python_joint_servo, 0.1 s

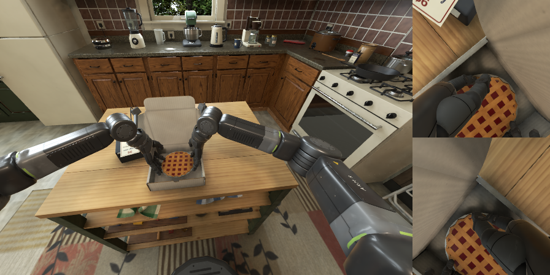R joints 76 23 -74 92 76 -74 152, 515 48 102, 7 87 -48, 13 -48 -86, 32, tips 61 93 84, 33 133 108, 6 148 108, -22 142 101, -47 115 92. L joints 82 42 -82 98 88 -67 142, 513 70 102, 7 -88 -48, -12 -48 87, 32, tips 61 -93 84, 33 -131 109, 5 -150 106, -22 -137 105, -48 -118 90. Torso joints 255. Base. Camera 115 -10 554, 72 -10 -69, -13 -99 1
right.servo_j([1.319, 0.408, -1.283, 1.603, 1.329, -1.287, 2.660])
right.gripper.move(0.032)
right.move_thumb(0.061, 0.093, 0.084)
right.move_index(0.033, 0.133, 0.108)
right.move_middle(0.006, 0.148, 0.108)
right.move_ring(-0.022, 0.142, 0.101)
right.move_little(-0.047, 0.115, 0.092)
left.servo_j([1.424, 0.733, -1.429, 1.715, 1.542, -1.163, 2.484])
left.gripper.move(0.032)
left.move_thumb(0.061, -0.093, 0.084)
left.move_index(0.033, -0.131, 0.109)
left.move_middle(0.005, -0.150, 0.106)
left.move_ring(-0.022, -0.137, 0.105)
left.move_little(-0.048, -0.118, 0.090)
torso.move(0.255)
base.move(0.000, 0.000, 0.000)

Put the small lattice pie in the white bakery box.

right.servo_j([1.315, 0.409, -1.278, 1.601, 1.336, -1.281, 2.656])
right.gripper.move(0.046)
right.move_thumb(0.068, 0.088, 0.087)
right.move_index(0.034, 0.143, 0.098)
right.move_middle(0.006, 0.157, 0.097)
right.move_ring(-0.023, 0.148, 0.093)
right.move_little(-0.049, 0.124, 0.082)
left.servo_j([1.419, 0.735, -1.424, 1.713, 1.552, -1.156, 2.477])
left.gripper.move(0.046)
left.move_thumb(0.068, -0.088, 0.086)
left.move_index(0.034, -0.144, 0.096)
left.move_middle(0.005, -0.157, 0.097)
left.move_ring(-0.023, -0.148, 0.093)
left.move_little(-0.049, -0.122, 0.083)
